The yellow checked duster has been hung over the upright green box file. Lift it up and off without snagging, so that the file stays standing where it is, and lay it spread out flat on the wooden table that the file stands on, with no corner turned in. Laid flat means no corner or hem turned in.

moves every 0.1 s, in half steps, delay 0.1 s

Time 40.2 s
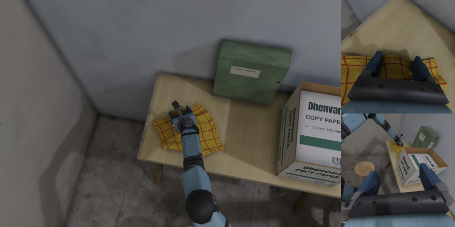C569 R664762265418526551539460583094e756833258 L497859394478564573596500529070e511769280

L522506457498522499500e448498456
L520508453498522499500e449500455
L517508448500524497500e449502452
L516506442500524497500e448500446
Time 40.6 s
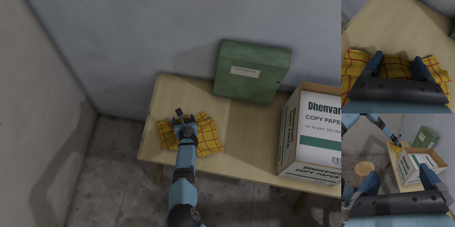C569 R664762265418526551539460583094e756833258 L502859385490564576599500513070e499769270

L516506435498524499500e450500443
L514508431498524499500e454498441
L511506428498524499500
L508506429498520499500
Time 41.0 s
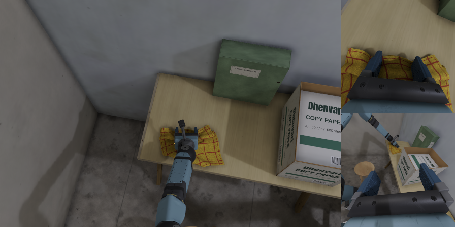C569 R664762265418526551539460583094e756833258 L505859371504564577600500495070e487769257

L504508431498514499500
L500506433498510499500
L497506433498506499500
L496508435498504499500
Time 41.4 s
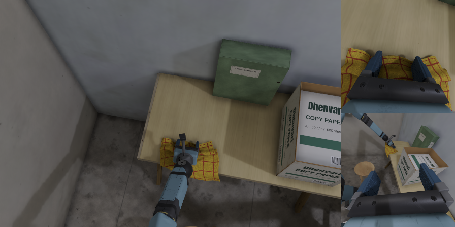C569 R664762265418526551539459583094e756833258 L506859357513564576599500483070e479769244

L497508438498504499500e471510441
L497508448497504500500e480506453
L499508462497504500500
L498508479
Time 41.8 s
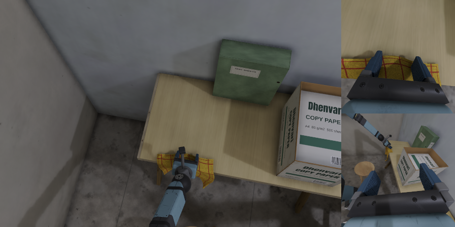C569 R664762265418526551539459583094e756833258 L505859344515564576598500480070e473771232

hold
R499500502
hold
L500506497498500499500
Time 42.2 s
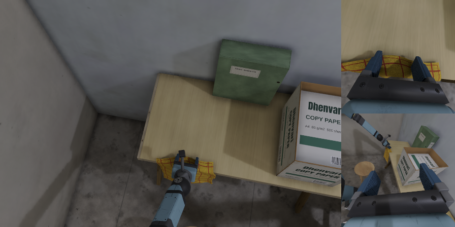C569 R664762265418526551539459583094e756832258 L505859341516564575598500479070e472771229

hold
hold
hold
hold
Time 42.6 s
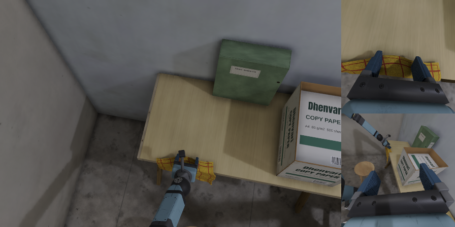C569 R664762265418526551539459583094e756832258 L505859341516564575598500479070e472771229

hold
hold
hold
hold
